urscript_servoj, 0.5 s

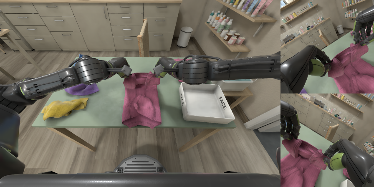R joints 110 46 -113 129 37 -57 101, 483 -82 170, 26 25 -93, 95 12 30, 0, tips 16 44 122, 21 59 126, 4 59 126, -13 52 122, -28 54 110. L joints 72 43 -69 128 36 -75 75, 482 63 171, 26 -26 -93, -94 15 -30, 0, tips 16 -44 122, 21 -58 126, 4 -55 125, -12 -51 122, -28 -52 109. Torso joints 359. Base. Head 0 52. Camera 97 0 521, 62 0 -79, 0 -100 0
servoj([1.9247, 0.7978, -1.9709, 2.2460, 0.6544, -0.9952, 1.7591]) # right
rq_move(255) # right
set_thumb([0.016, 0.044, 0.122]) # right
set_index([0.021, 0.059, 0.126]) # right
set_middle([0.004, 0.059, 0.126]) # right
set_ring([-0.013, 0.052, 0.122]) # right
set_little([-0.028, 0.054, 0.110]) # right
servoj([1.2530, 0.7497, -1.2094, 2.2285, 0.6285, -1.3111, 1.3085]) # left
rq_move(255) # left
set_thumb([0.016, -0.044, 0.122]) # left
set_index([0.021, -0.058, 0.126]) # left
set_middle([0.004, -0.055, 0.125]) # left
set_ring([-0.012, -0.051, 0.122]) # left
set_little([-0.028, -0.052, 0.109]) # left
set_torso([0.359])
set_base([0.000, 0.000, 0.0000])
set_head([-0.0015, 0.9062])

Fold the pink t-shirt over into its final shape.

servoj([1.9154, 0.7912, -1.9742, 2.2216, 0.6526, -0.9796, 1.7519]) # right
set_thumb([0.016, 0.052, 0.119]) # right
set_index([0.020, 0.050, 0.122]) # right
set_middle([0.004, 0.054, 0.123]) # right
set_ring([-0.013, 0.053, 0.122]) # right
servoj([1.2501, 0.7444, -1.2126, 2.2028, 0.6320, -1.2952, 1.2976]) # left
set_thumb([0.017, -0.053, 0.119]) # left
set_index([0.020, -0.047, 0.122]) # left
set_middle([0.004, -0.052, 0.124]) # left
set_ring([-0.013, -0.052, 0.122]) # left
set_base([-0.082, 0.000, 0.0001])
